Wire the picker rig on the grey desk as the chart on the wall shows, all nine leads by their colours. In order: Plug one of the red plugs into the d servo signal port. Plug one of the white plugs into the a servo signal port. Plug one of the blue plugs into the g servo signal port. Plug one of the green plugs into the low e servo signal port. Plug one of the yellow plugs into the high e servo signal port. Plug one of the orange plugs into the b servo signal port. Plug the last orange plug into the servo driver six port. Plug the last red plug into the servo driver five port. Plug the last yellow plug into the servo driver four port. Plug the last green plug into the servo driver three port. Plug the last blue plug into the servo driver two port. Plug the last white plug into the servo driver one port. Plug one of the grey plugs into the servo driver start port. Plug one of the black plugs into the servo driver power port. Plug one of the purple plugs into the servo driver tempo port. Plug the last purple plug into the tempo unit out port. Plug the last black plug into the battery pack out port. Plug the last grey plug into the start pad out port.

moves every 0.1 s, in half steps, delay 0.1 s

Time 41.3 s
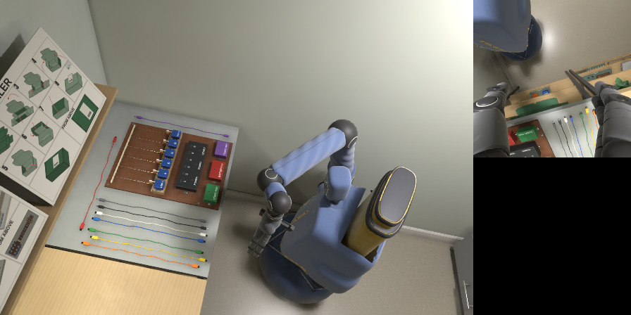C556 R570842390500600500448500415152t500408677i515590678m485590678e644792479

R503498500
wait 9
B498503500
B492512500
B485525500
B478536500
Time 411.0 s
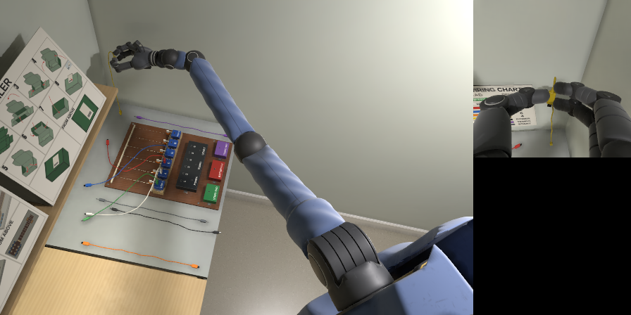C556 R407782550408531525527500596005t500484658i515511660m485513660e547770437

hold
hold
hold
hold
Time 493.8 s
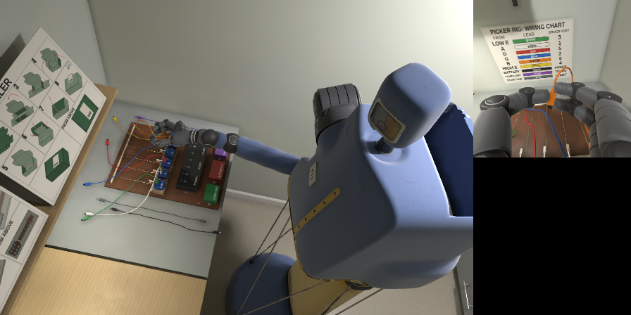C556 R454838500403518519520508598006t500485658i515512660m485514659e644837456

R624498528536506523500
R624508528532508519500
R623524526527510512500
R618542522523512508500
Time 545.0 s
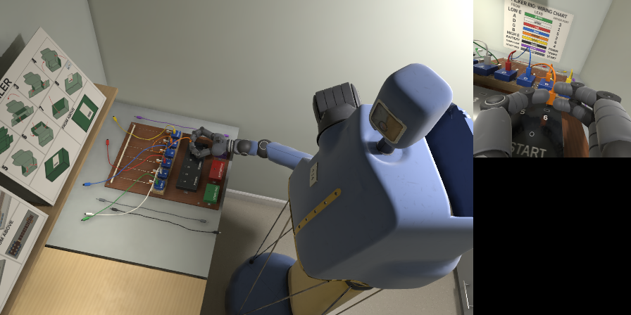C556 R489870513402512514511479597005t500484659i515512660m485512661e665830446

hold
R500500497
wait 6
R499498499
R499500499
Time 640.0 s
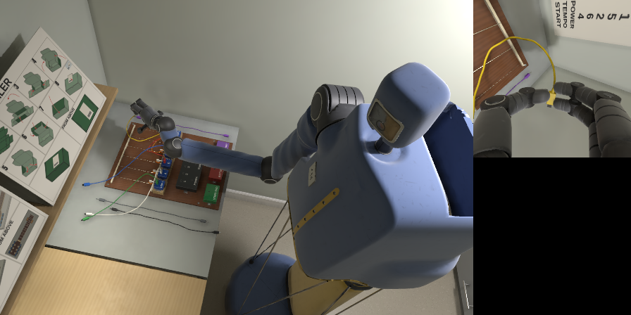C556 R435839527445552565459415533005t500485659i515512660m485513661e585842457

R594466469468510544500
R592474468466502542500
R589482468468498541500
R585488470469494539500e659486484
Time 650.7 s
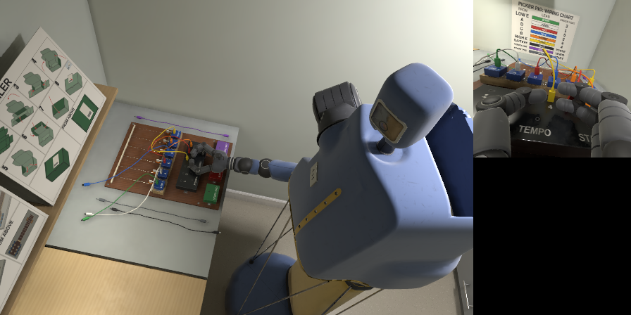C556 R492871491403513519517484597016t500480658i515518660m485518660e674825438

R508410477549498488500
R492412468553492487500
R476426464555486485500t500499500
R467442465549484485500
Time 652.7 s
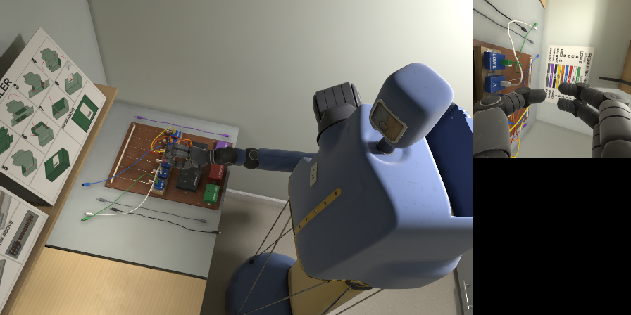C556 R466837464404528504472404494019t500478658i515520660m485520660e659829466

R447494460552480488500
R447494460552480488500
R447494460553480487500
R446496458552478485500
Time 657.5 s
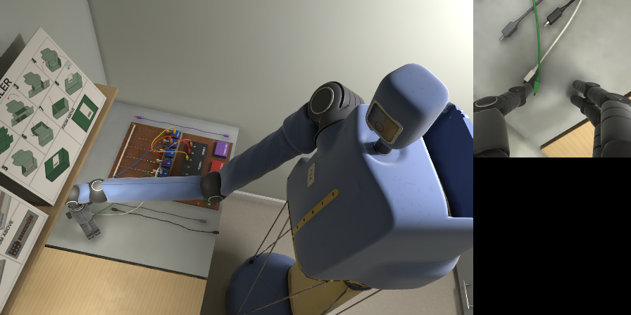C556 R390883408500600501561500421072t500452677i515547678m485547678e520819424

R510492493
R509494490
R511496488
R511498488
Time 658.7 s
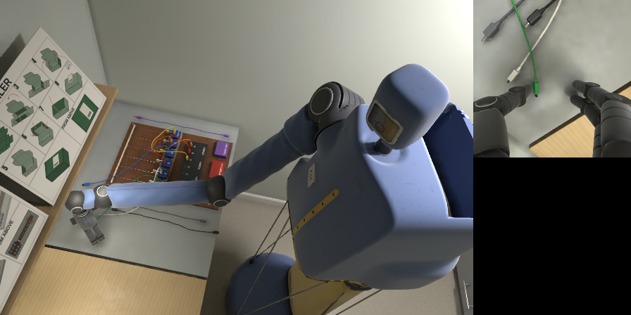C556 R394882403500600501562500422066t500455673i515543674m485543675e523821421

R477486517499478499500t500511487i500490489m500490489
R479492516499480499500t500507493i500490497m500490497
R485494511500484500500t500504498i500488499m500489499
R492498506501490501500t500503500i500494500m500494500
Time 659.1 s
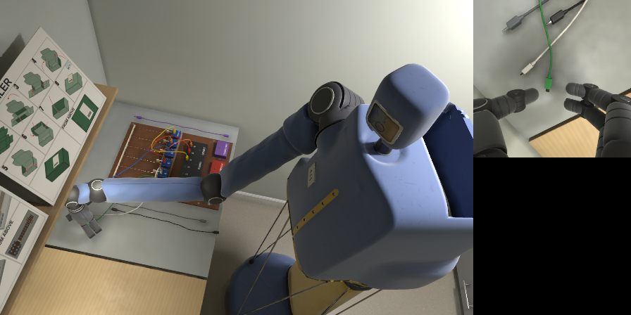C556 R389880406501600500573499432037t500468658i515528660m485528660e517817422

R497500503t500505501i500495500m500495500
R501500501t500508500i500497500m500496500
R501500499t500505500
R503502497t500504500
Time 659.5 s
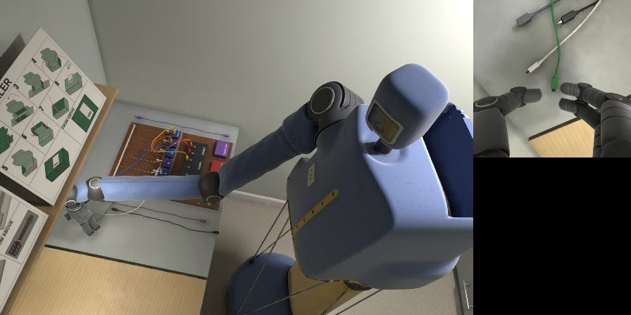C556 R388880407500600501575500434024t500474659i515521660m485521660e517817423

R501502499t500503500
R501502499t500502499i500498500m500497499
R501500499t500502500i500500501m500500501
R503500497t500502499i500498499m500498499
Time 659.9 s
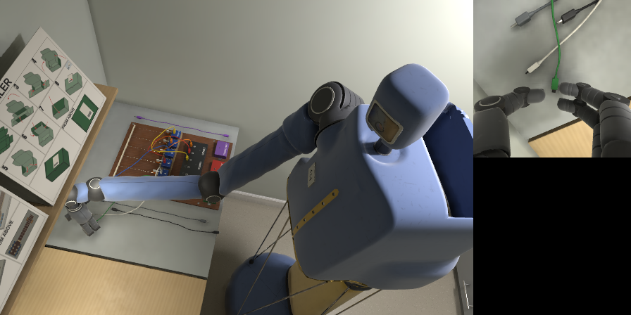C556 R388881407501600501575500434019t500478658i515520660m485519660e517817423

R503500497t500501500i500501500m500501500
R501502499m500501500
Ri500501501
hold
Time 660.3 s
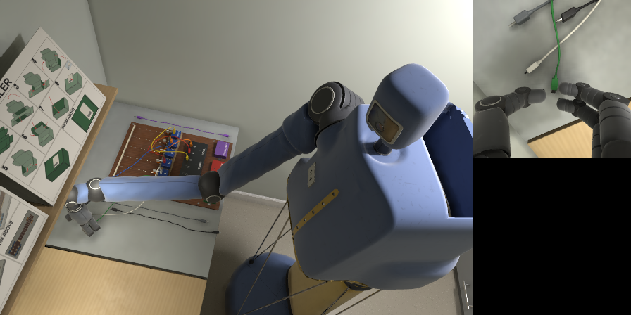C556 R388882407500600501575500434019t500479658i515520660m485520660e517817423

hold
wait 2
R504496496
hold
hold
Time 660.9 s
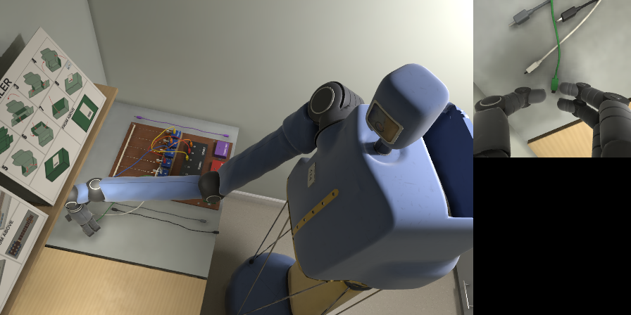C556 R388882406500600501575500434019t500479658i515520660m485520660e517817423

hold
R504498501
R507500504499496501500
R509500505499494501500
R509502505500494500500
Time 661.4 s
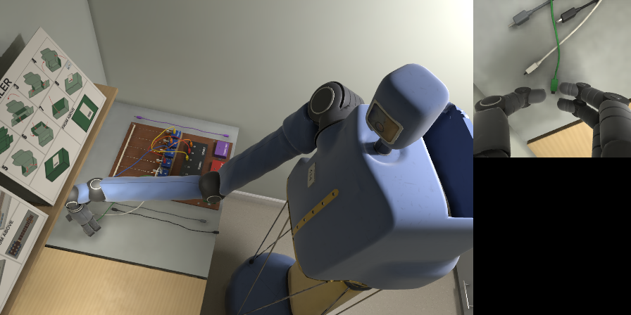C556 R389883407500600500576500435019t500479658i515520660m485520660e518818423

R509502505500494500500
R510504504500496500500
R510502504500496500500
R509502505500494500500
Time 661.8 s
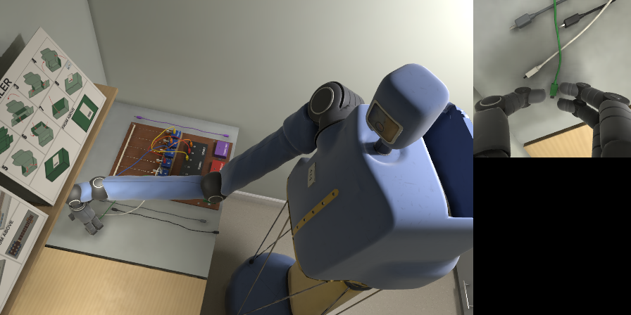C556 R390884408500600500579500438019t500479658i515520660m485520660e520819424

R509500505500494500500
R509502505500494500500
R509502505500494500500
R510502507500496500500
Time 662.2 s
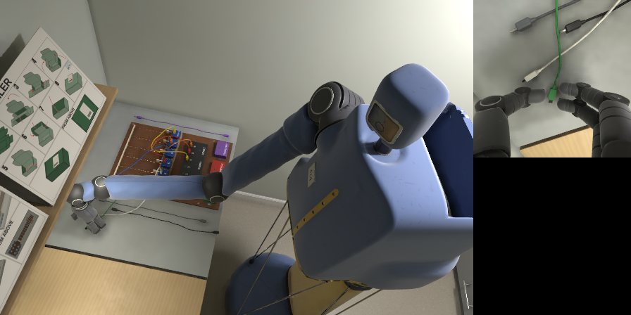C556 R392885410500600500581500442019t500479658i515520660m485520660e521820425

R509502502500496500500
R504504498
R500504494
R500504494
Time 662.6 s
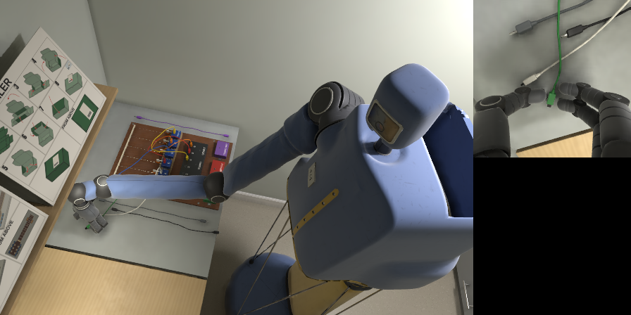C556 R393886411500600500583500444019t500479658i515520660m485520660e522820425

R500504494
R500504494
R500504494
R500506494
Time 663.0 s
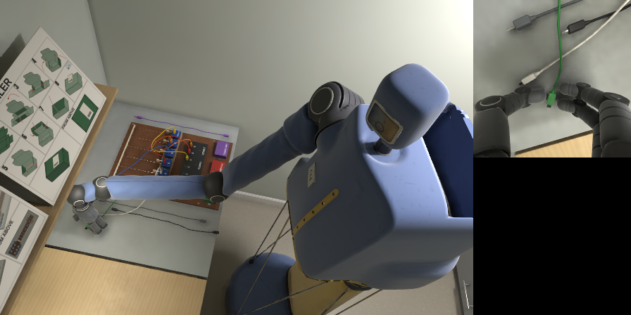C556 R392888410500600500583500444019t500479658i515520660m485520660e521820425

R500506494
R500504494
R503496500
Rt500499501
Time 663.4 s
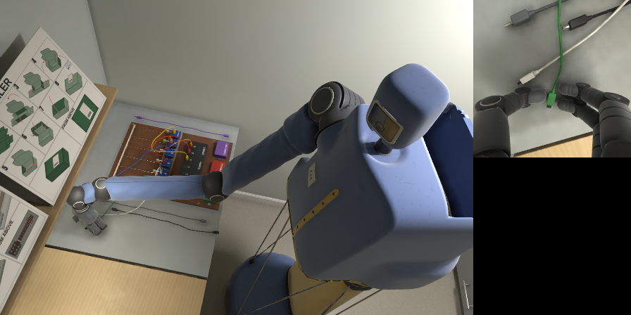C556 R392889409500600500583500444018t500479658i515520660m485520660e521820425

hold
hold
hold
hold
R501496499502500507500
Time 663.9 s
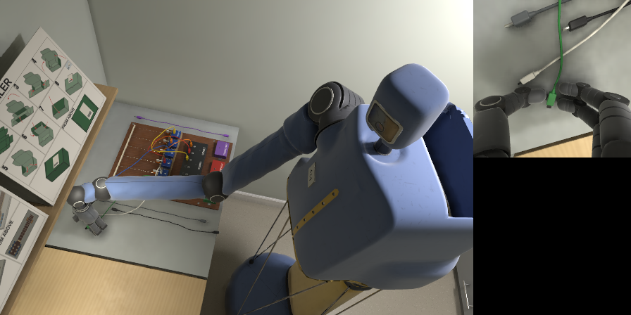C556 R392889409500600500583500444019t500478659i515520660m485520660e521820425

R500496497503500511500t500504500i500496500m500496500
Rt500505500i500495500m500495500
Rt500505500i500495500m500495500
Rt500504500i500495500m500495500
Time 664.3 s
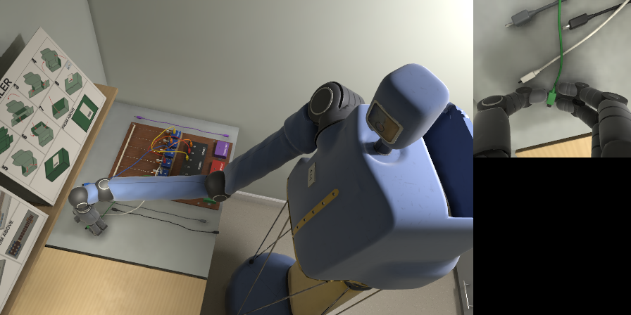C556 R392888409495600501583504444012t500482659i515517660m485516660e523822427

Rt500503500i500495500m500495500
Rt500498500i500495500m500499500
Rt500501499i500499499m500499499
Rt500504498i500498499m500497499
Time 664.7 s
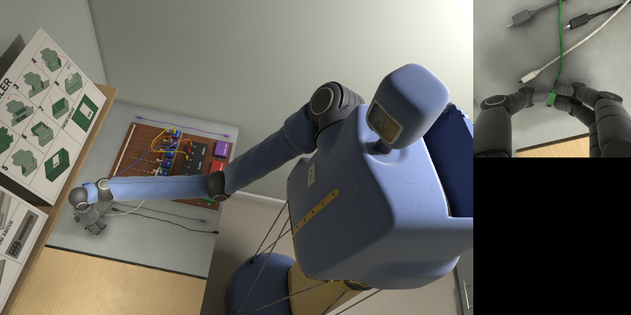C556 R391888409495600501583504444008t500483659i515512660m485513660e523822427

R503498500501500501500t500506497i500497498m500496498
Rm500496498
Rm500496498
hold
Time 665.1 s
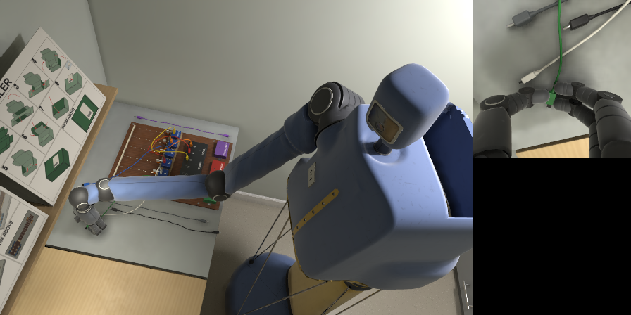C556 R392888409495600502583505444006t500484658i515512660m485513660e523822427

hold
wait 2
R503494497
R503488497
R501482499
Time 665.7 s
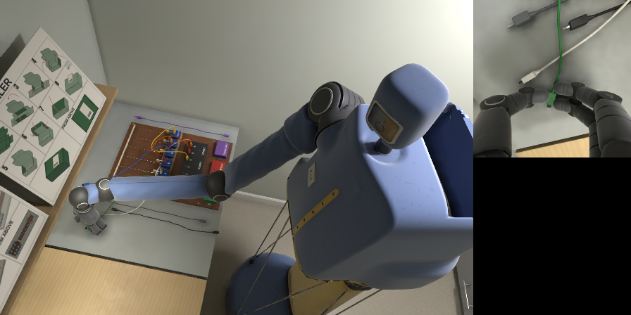C556 R392888409495600502583505444006t500484658i515512660m485513660e524822427

R501478499
R501476499
R501476499
R501484499
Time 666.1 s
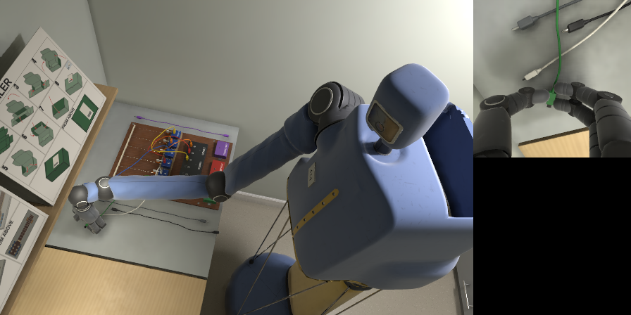C556 R392884409495600501583505444006t500484658i515512660m485513660e524822426

R501492499
hold
hold
R509476508500504511500
R516452518502510524500
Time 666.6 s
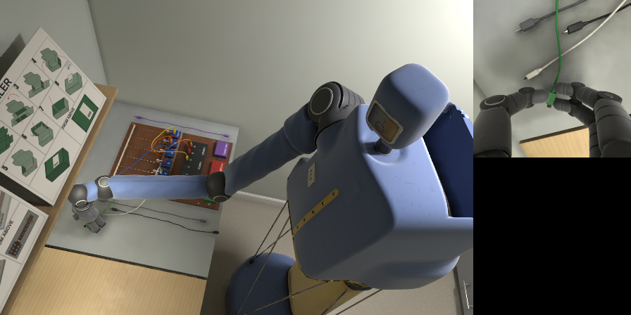C556 R392881410492600502582508443006t500484658i515512660m485513660e526823427

R527434533504516534500
R531424543504522539500
R536422555500530544500
R538424562496534543500
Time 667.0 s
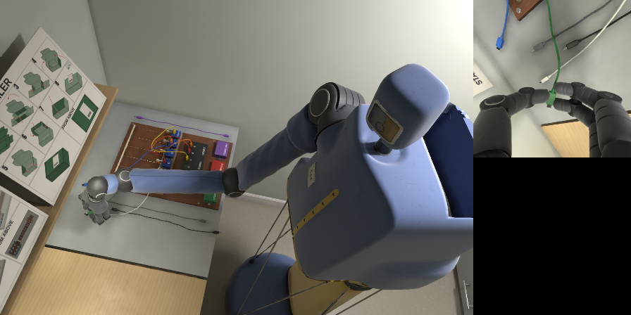C556 R397866419466594508566530431006t500484658i515512660m485513660e543832443

R539430566492538541500
R538436568489540541500
R542444569485542537500e570496625
R544450570480542536500e565488612
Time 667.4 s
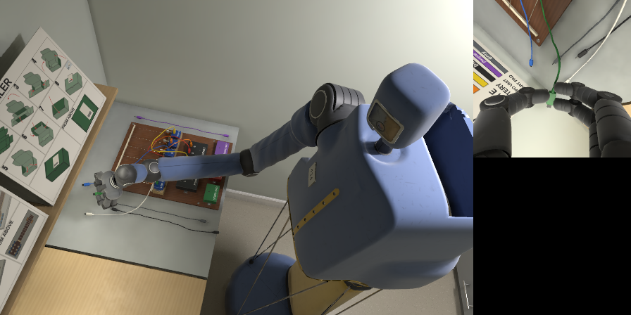C556 R405852434443581514533538414006t500484658i515512660m485513660e559834470

R544456568477542533500e562484604
R542460566477542533500e555478600
R542466563473542532500e553480579
R543472559470542530500e555486559
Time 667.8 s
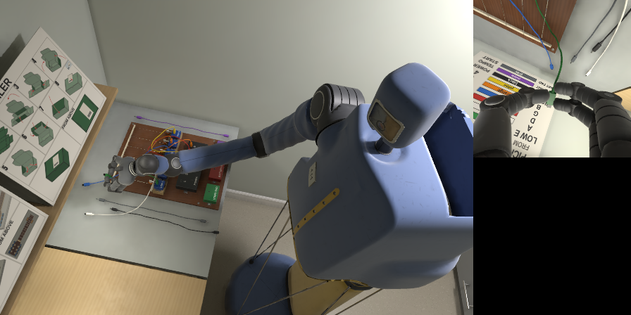C556 R412845446432571519502528404006t500484658i515512660m485513660e568831486

R543478556469542528500e555496535
R545482552467542527500e560506509
R544484549466540525500e563516488
R543484545466540525500e567522469
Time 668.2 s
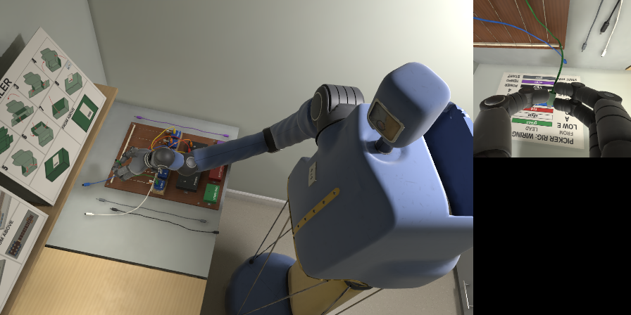C556 R422839460425561524467497406006t500484658i515512660m485513660e584831492

R543488539463538526500e569526455
R544488535463538526500e572526449
R545492534461536524500
R544490529460534526500
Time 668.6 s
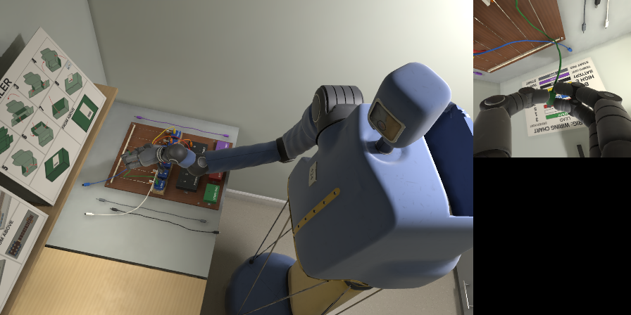C556 R429838467422556528449468420006t500484658i515512660m485513660e596835485

R545492528460534526500
R545492525459532524500
R545494522459530524500
R546494521457530526500
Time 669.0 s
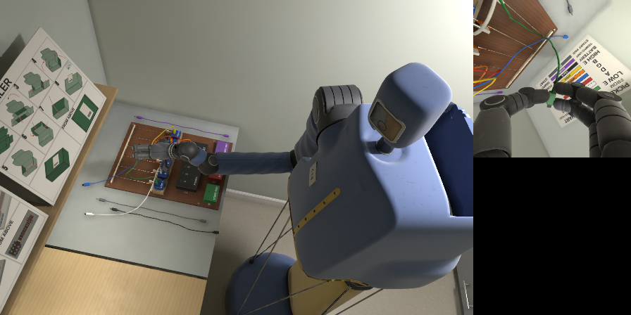C556 R439836474419550530442434452006t500484658i515512660m485513660e614840469

R547496517457530526500
R549496515456528527500
R549496512456526527500
R551498512456524527500
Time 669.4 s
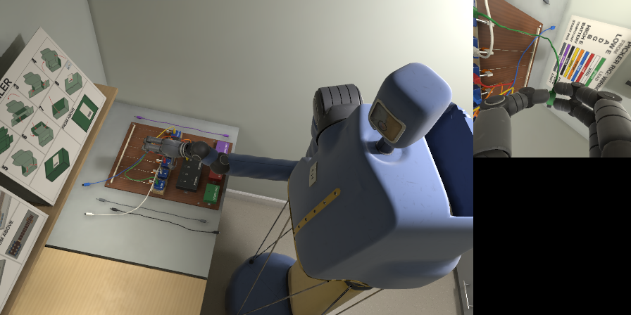C556 R449835478416545531450414490006t500484658i515512660m485513660e629841458

R554498509456522527500
R557502506454522526500e577484479
R561502505453520527500
R561506505453520527500
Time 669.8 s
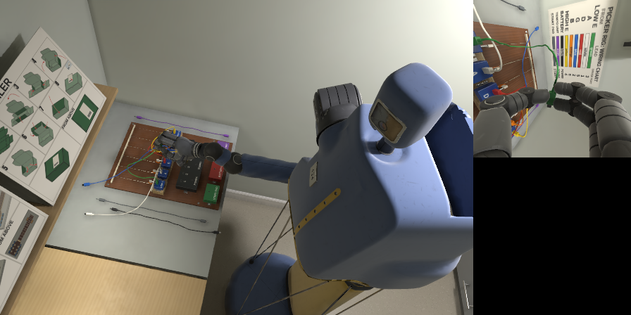C556 R461836480413539531469409527006t500484658i515512660m485513660e645837451

R565510503453518527500
R569512501452516529500
R574518500452514529500
R574524500452514529500
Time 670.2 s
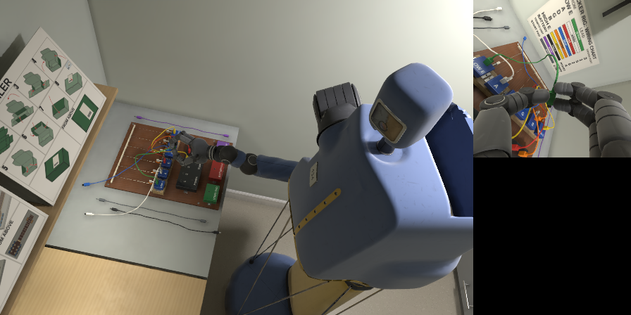C556 R475839480410532529492421561006t500484658i515512660m485513660e663830446

R572534499452512529500
R569544499452510529500
R559562500452508529500
R545578501453504530500
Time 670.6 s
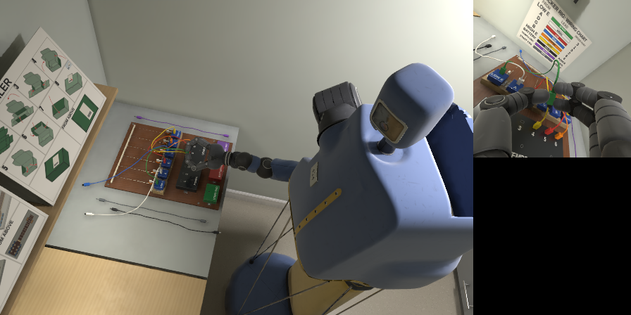C556 R489848480406523526512449585005t500484658i515512660m485513660e679822441

R520588505459502527500
R497588506467500521500
R476570505476500514500
R470548505485500508500e464524510
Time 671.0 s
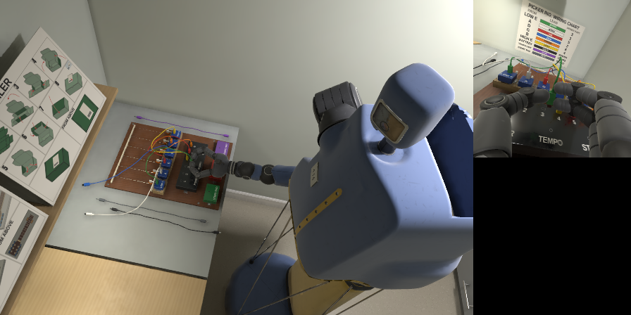C556 R490866482403513522519475595006t500484658i515512660m485513660e677823439

R475524504493500505500e472518512
R485510502497500500500
hold
R497498497
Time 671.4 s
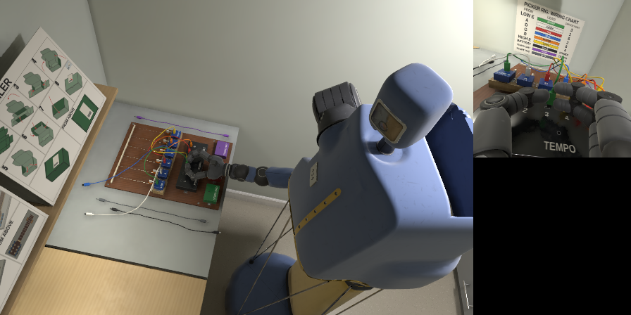C556 R486869483403512522519479596006t500484658i515512660m485513660e673826441

R500498497500500500500
hold
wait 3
R499500499
hold
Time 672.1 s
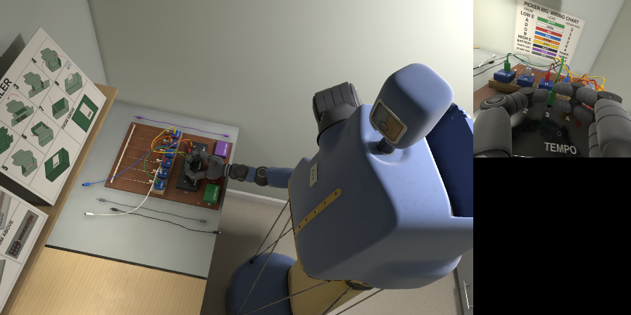C556 R486869483403512522519479596006t500484658i515512660m485513660e672826441

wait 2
R499500499
R497504497500498500500
R494506497500496500500
R494508497
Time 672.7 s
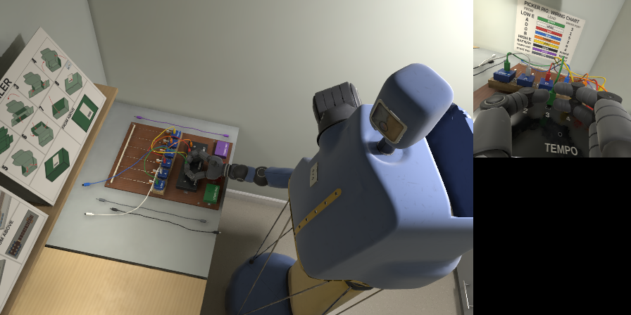C556 R485870482403512521518479596006t500484658i515512660m485513660e672826442

R496506499
R497502497
R496500499
R497500500
